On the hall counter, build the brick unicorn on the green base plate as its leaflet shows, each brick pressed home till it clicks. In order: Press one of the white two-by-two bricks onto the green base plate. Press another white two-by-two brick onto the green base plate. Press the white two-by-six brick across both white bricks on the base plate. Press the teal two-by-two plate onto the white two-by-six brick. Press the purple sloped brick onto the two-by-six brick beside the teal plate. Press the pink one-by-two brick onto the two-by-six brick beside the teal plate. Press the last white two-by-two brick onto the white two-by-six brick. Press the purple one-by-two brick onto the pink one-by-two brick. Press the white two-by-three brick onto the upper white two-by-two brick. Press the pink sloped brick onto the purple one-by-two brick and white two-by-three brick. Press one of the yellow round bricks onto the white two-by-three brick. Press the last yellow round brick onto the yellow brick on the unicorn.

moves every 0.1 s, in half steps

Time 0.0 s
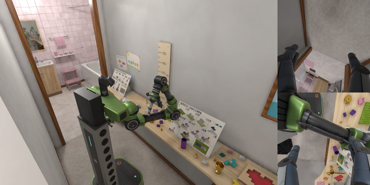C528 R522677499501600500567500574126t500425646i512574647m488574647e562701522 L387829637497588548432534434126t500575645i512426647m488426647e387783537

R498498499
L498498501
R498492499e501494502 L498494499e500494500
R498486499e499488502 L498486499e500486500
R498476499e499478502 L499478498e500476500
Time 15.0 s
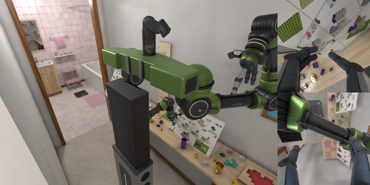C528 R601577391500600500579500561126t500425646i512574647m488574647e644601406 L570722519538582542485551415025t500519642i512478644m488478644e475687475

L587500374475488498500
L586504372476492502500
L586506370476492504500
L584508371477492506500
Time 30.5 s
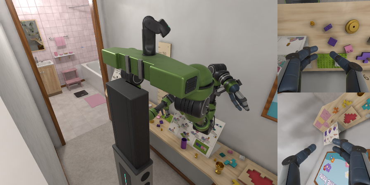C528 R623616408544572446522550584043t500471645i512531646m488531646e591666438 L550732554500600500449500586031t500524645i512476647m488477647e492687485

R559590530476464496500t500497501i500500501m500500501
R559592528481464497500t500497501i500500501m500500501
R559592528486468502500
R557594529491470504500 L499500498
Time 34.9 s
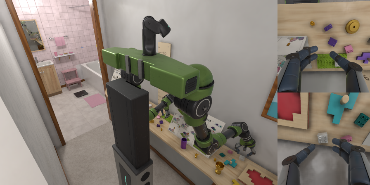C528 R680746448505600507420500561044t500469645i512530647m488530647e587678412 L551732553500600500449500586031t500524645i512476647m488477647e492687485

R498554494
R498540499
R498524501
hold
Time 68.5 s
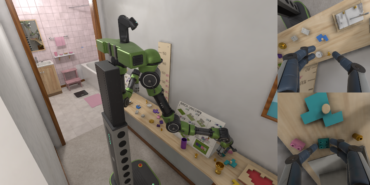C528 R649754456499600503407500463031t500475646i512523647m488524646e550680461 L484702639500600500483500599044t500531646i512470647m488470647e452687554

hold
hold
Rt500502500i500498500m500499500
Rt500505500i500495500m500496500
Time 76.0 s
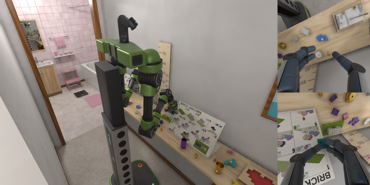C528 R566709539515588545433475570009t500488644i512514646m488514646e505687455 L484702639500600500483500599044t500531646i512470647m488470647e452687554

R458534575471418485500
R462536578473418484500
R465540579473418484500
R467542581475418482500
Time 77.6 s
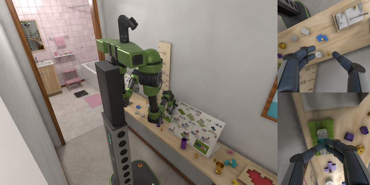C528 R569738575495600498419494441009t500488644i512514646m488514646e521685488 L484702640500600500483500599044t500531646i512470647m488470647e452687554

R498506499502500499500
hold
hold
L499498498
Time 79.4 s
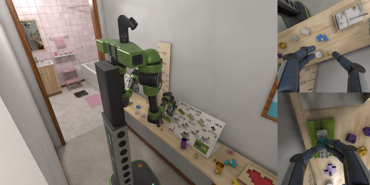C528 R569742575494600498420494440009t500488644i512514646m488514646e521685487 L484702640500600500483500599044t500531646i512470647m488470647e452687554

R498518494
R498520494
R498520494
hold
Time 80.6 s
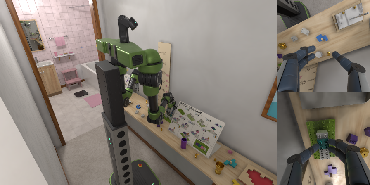C528 R569743575494600499420495440023t500479645i512520646m488519647e521685487 L484702640500600500483500599044t500531646i512470647m488470647e452687554

R498494499m500501500 L503500495
R498476499 L519506487500508500500
R493454498500498500500t500496500i500504500m500504500 L543516476500520500500
R471430493497492497500t500490500i500510500m500510500 L572528460500534500500
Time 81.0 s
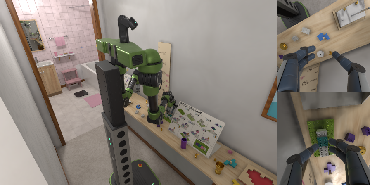C528 R568738575494600499420495440028t500477646i512522647m488522647e521685487 L488703637500600500490500599044t500531646i512470647m488470647e452687554

R442422482493486496500 L593536445500544500500
R409432460490478492500 L600542431500550500500
R395452432487476491500 L597542421499554498500
R421468397488484495500 L589546413499554498500
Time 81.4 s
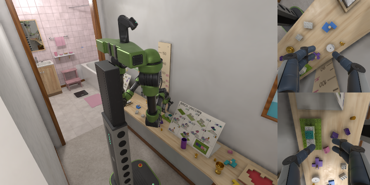C528 R554727568500600493428495431044t500469646i512530647m488530647e516687480 L505711627499600500519500598044t500531646i512470647m488470647e446686552

R462472369489498499500 L583544406499556498500
R508472355495514505500 L579546401499556498500
R538474352498526507500 L577546399499556498500
R553472354501534510500 L577546399498556499500
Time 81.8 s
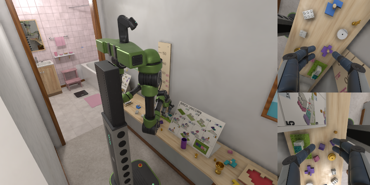C528 R555723544497600491423492437044t500469646i512530647m488530647e510688463 L519718610499600501550500587044t500531646i512470647m488470647e439685552

R558472359503538510500 L575546400498556499500
R557470361504542509500 L573546400498556499500
R557470363504546509500 L571546401499556496500
R560472365504548507500 L568546397497554497500
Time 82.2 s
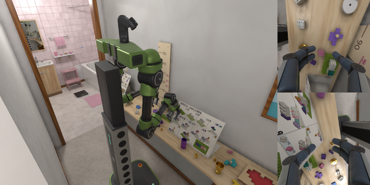C528 R565718521489599496410488458044t500469646i512530647m488530647e501686454 L531726593499600501575500566044t500531646i512470647m488470647e437685557

R565478367502550506500 L565546392498554499500
R574486373499550504500 L555546386498554499500
R584492379497550505500 L546546383498554499500
R595500382495548503500 L535548381498552499500
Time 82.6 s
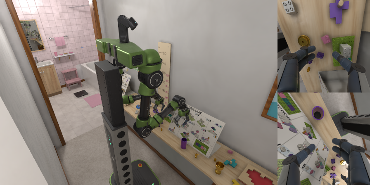C528 R578715499485599500402485485044t500469646i512530647m488530647e496686458 L541734574499600501592501539044t500531646i512470647m488470647e439686562

R603506386493546504500 L526550388498548499500
R609510387490542503500 L516550417498534499500
R613510388490538503500 L508546452498520499500
R616510389488536503500 L503530481
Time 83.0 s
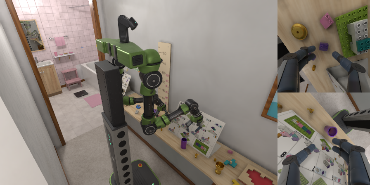C528 R596717480482598500402482510044t500469646i512530647m488530647e507688466 L544743561499600500598501521044t500531646i512470647m488470647e441686564

R616510389488532503500
R614508390490530501500
R613508388489528499500 L498500501
R616512389491526496500
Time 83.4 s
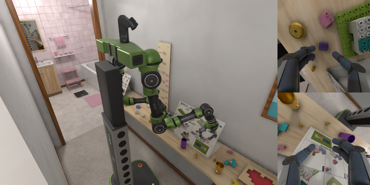C528 R616718462481598498406482528044t500469646i512530647m488530647e525687468 L544744561500600500598500520044t500531646i512470647m488470647e441686564

R619516394492522494500
R623522408497518488500
R627528425500514484500
R633536461508510477500
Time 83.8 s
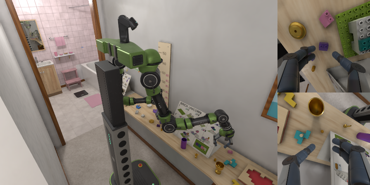C528 R637723447486599499408487538044t500469646i512530647m488530647e542682464 L544744561500600500598500520044t500531646i512470647m488470647e441686564

R633540496515504471500
R626540538525500469500
R612542566531496469500
R588556576532496473500
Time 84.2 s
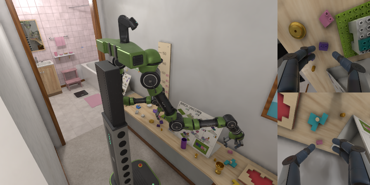C528 R659730453501599514407496536044t500469646i512530647m488530647e554677462 L544744561500600500598500520044t500531646i512470647m488470647e441686564

R565572568527498478500
R536574544519500485500
R516562523
R503538510
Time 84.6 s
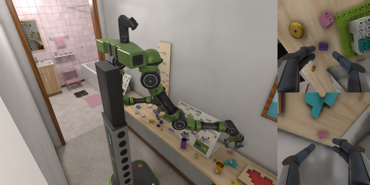C528 R666742461508597524407499536044t500469646i512530647m488530647e559675463 L544744561500600500598500520044t500531646i512470647m488470647e441686564

hold
hold
R498500501
hold
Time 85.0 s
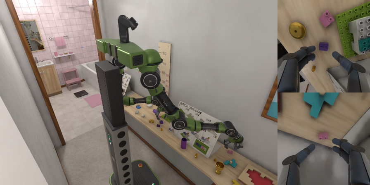C528 R666743461509597524407500536044t500469646i512530647m488530647e559675463 L544744561500600500598500520044t500531646i512470647m488470647e441686564

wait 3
R496496501 L496498501
R495496503 L497498503
hold
L497500503
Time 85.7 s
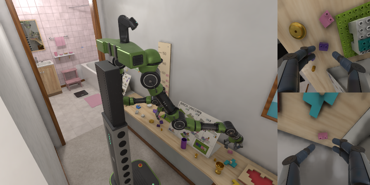C528 R665743461509597524407500536044t500469646i512530647m488530647e558675463 L544744561500600500598500520044t500531646i512470647m488470647e441686564

hold
hold
L496520501
L496540501
L494556502
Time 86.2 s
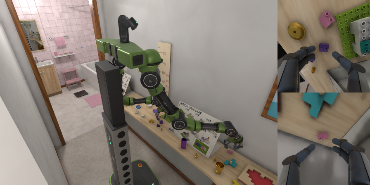C528 R665743461509597524407500536044t500469646i512530647m488530647e558675463 L544747561499600500598501520044t500531646i512470647m488470647e441686564

L496554501
L496542501501502498500
L498526501
hold
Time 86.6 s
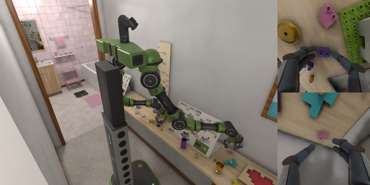C528 R666743462509597524407500536044t500469646i512530647m488530647e558675463 L544755561500600500598500520044t500531646i512470647m488470647e441686564

hold
hold
Lt500496500i500505500m500505500
Lt500488500i500513500m500513500
Lt500488500
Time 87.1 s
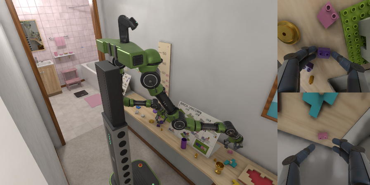C528 R665743461509597524407500536044t500469646i512530647m488530647e558675463 L544755561500600500598500520035t500527646i512475647m488474647e441686564

Lt500496499i500503499m500503499
Lt500491496i500507497m500507497
Lt500483493i500513495m500513495
L498500501t500479492i500517494m500516494
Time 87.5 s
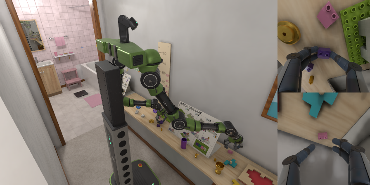C528 R665743461509597524407500536044t500469646i512530647m488530647e558675463 L544755561500600500598500520027t500522645i512479647m488478646e441686564

Lt500481492
Lt500481493i500517494m500517494
hold
hold
L498482501
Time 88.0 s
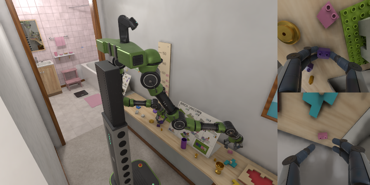C528 R666743461509597524407500536044t500469646i512530647m488530647e558675463 L544755561500600500598500520026t500521644i512479646m488478646e441686564

L498464501500498500500
L509442504500494500500
L522430507499488502500
L549430514499478502500
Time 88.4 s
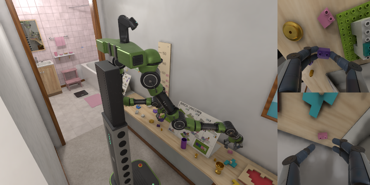C528 R665743461509597524407500536044t500469646i512530647m488530647e558675463 L545747562500600500597500523026t500521644i512479646m488478646e442686564

L573440520499468504500
L595456525501458504500
L605466529501454504500
L607476528501452504500
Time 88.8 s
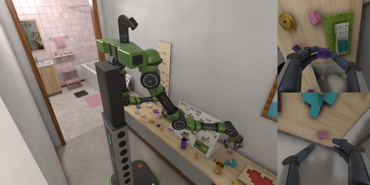C528 R666743461509597524407500536044t500469646i512530647m488530647e559675463 L560739565498600500590502543026t500521644i512479646m488478646e459688563

L598484526501456504500
L567502520501468504500
L534518512
L507520504
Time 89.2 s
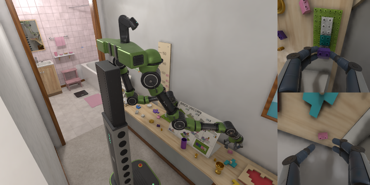C528 R666743461509597524407500536044t500469646i512530647m488530647e558675463 L574739569495600499579504561026t500521644i512479646m488478646e475686562

hold
L496502499
hold
hold
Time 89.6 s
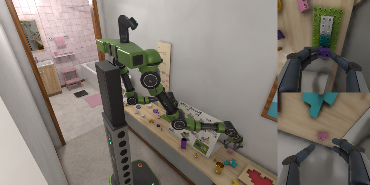C528 R665743461509597524407500536044t500469646i512530647m488530647e558675463 L573740569495600499579504561026t500521644i512479646m488478646e475686562

L496506501501500498500
L496510499
L494516500
L496514499
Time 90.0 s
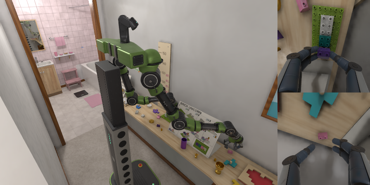C528 R666743461509597524407500536044t500469646i512530647m488530647e558675463 L573742569496600500579503561026t500521644i512479646m488478646e475686562

L496516501
L496514501
L496516501
L494516502
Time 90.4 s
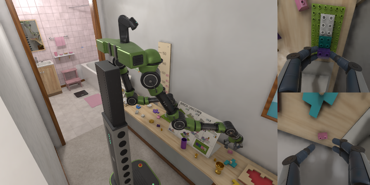C528 R665743461509597524407500536044t500469646i512530647m488530647e558675463 L573744569496600500579503561026t500521644i512479646m488478646e475686562

L494516502
hold
hold
R500518500500498500500 L496506501500500500500t500486496i500513496m500513496
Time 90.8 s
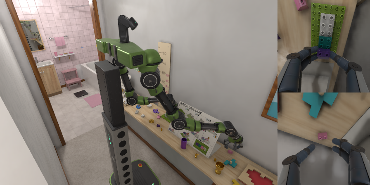C528 R665743461509597524407500536044t500469646i512530647m488530647e558675463 L573745569497600500579502561026t500521644i512479646m488479646e475686562

R502538499 L498502501t500495499i500505499m500504499
R502554499 L498500501t500501500i500499500m500499500
R500552500 Lt500502500i500498500m500498500
R498540501 Lt500503500i500497500m500497500
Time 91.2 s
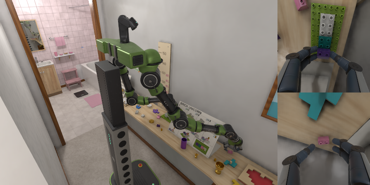C528 R666751461509597524406500535044t500469646i512530647m488530647e561674462 L573745569497600500579502561030t500523645i512477647m488476646e474686562

R496522501
R496508501 Lt500502500
Li500498500m500499500
Lt500502501m500499500
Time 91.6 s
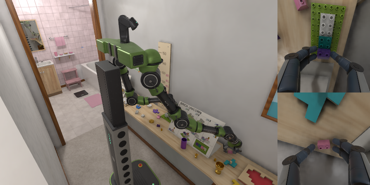C528 R666754461509597524406500535044t500469646i512530647m488530647e562673462 L573745569497600500579502561034t500526645i512475647m488474646e474686562

Rt500505500i500495500m500496500 Lm500499500
Rt500508500i500492500m500493500 Lt500502501
Rt500506498i500495499m500496499 Lm500499500
Rt500513496i500490497m500490498
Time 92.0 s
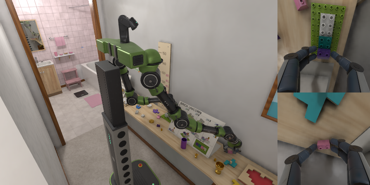C528 R666754461509597524406500535033t500475645i512525647m488525647e562673462 L573745569497600500579502561037t500527646i512473647m488474646e474686562

Rt500518493i500485495m500485496
Rt500517494i500485496m500485496
Ri500483495m500490497
Rt500514496i500480494m500497500
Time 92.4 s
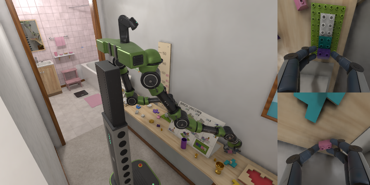C528 R666754461509597524406500535019t500482643i512524647m488512643e562673462 L573745569497600500579502561037t500528646i512473647m488473646e474686562

Ri500478493m500500501
Rt500514495i500477492m500501501
hold
Rt500512495i500481494
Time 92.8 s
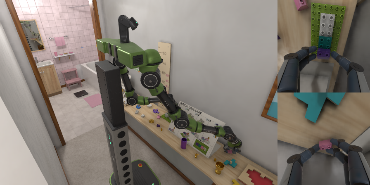C528 R666754461509597524406500535018t500483643i512525647m488512644e562673462 L573745569497600500579502561037t500528646i512473647m488473646e474686562

Rt500511496i500482495m500502501
Ri500481494
R498496501t500510497i500479493 L496496501
R498478501i500480494 L494480502
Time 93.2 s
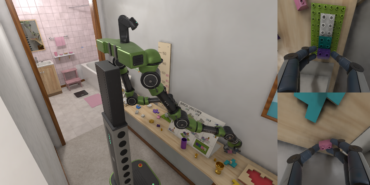C528 R666754461509597524406500535019t500483643i512525647m488513644e562673462 L573745569497600500579502561037t500528646i512473647m488473646e474686562

R495454497m500502501 L486462504500498500500
R486428485496500501500t500509497i500484495 L458448513499494498500
R468412471495502503500m500503501 L422444525501488498500
R441414449489502507500t500507498i500485496m500503501 L385456536501482498500
